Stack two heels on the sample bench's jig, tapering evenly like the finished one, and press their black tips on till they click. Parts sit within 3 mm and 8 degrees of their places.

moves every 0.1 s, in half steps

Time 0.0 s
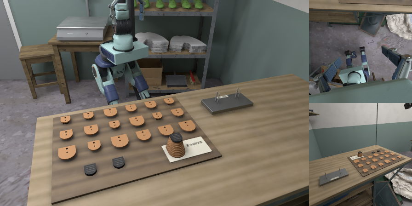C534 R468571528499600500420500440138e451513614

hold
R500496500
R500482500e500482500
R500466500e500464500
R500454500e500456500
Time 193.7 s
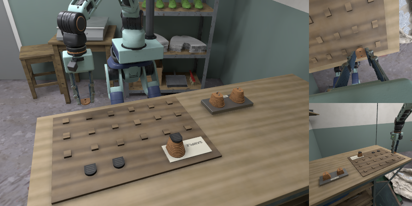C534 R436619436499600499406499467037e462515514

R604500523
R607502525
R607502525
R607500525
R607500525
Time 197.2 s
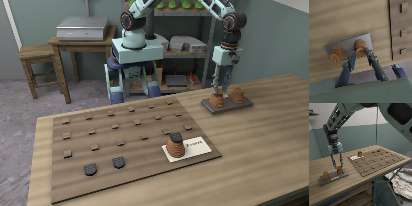C534 R572622466499600500405499468037e520521530

R500504498
R500508500
R500512500
R500512500
R500512500
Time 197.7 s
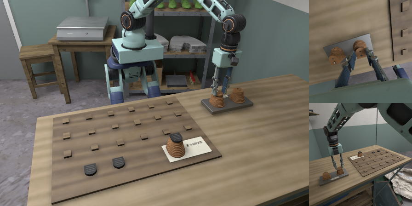C534 R572625466499600499405499468037e520521530

R500510500
hold
hold
hold
R500500500500500500516
hold
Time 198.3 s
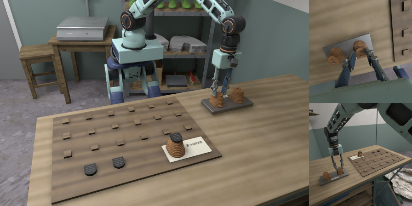C534 R572626466499600499405499468040e520521529

hold
hold
hold
hold
R500492498
R497478496
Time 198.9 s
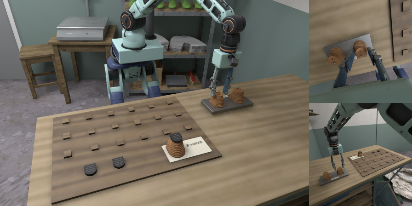C534 R572625465499600499405499468053e520521529

R482470485
R457468468498500498500
R434478449495500497500
R422490441491500497500
R418500435490498498500
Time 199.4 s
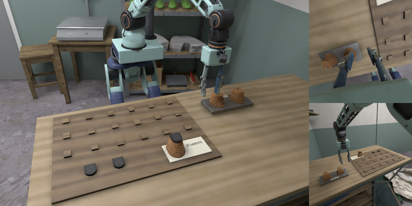C534 R556619454501600494405499468053e513517528

R417500433487498496500
R413500432487500496500
R413498432487500496500
R415500434487498496500
R415500434487498496500
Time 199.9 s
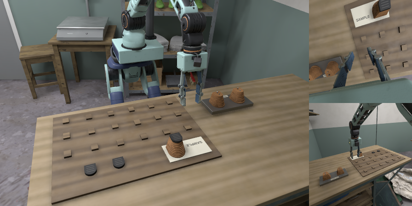C534 R533619436506598483406500466053e501514523

R415500434487500496500
R417498433487500496500
R417498433487500496500
R415500434487498496500
R415500434487498496500
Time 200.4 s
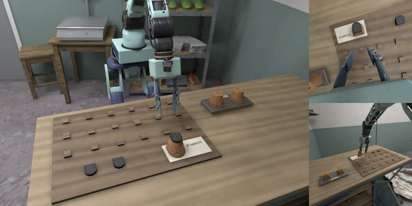C534 R510619418510596472406500465053e489515517

R417500433487500496500
R417498433487500496500
R415500434487498496500
R415500434487498496500
R413500432487500494500
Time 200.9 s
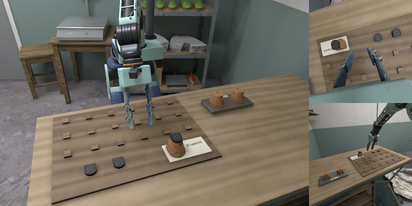C534 R487619400514591462407500464053e475520509

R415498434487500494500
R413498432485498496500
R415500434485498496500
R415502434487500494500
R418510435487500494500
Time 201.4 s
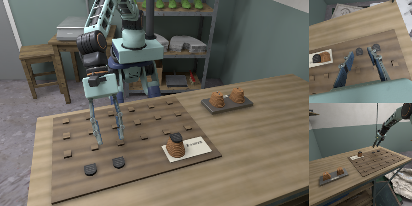C534 R463619382519586452407501464053e460532500

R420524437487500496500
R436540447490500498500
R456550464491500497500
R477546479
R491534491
